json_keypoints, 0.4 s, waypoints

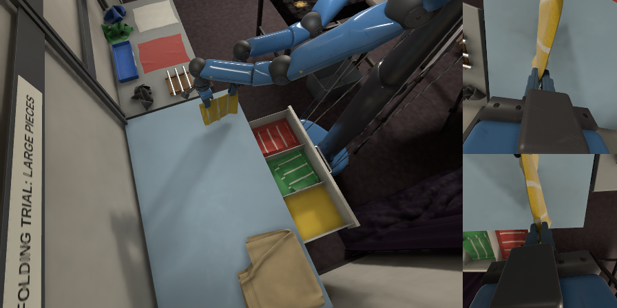R 555 143 977, 19 17 -97, 65 -76 -1, 10. L 658 234 973, 0 0 -100, -66 75 0, 10. Base. Camera 360 827 1826, 13 -39 -91, -97 -23 -4
{"right": {"points": [533.1, 123.2, 1092.7, 545.5, 154.8, 976.6, 565.4, 131.7, 976.5]}, "left": {"points": [658.7, 233.4, 1092.9, 648.6, 245.3, 973.0, 668.4, 222.5, 972.8]}, "base": [0.0, 0.0, 0.000]}

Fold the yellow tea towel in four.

{"right": {"points": [518.5, 84.5, 1091.8, 527.5, 115.2, 975.5, 547.1, 98.6, 975.4]}, "left": {"points": [625.1, 211.1, 1091.9, 615.2, 220.0, 971.9, 635.0, 203.3, 971.9]}}
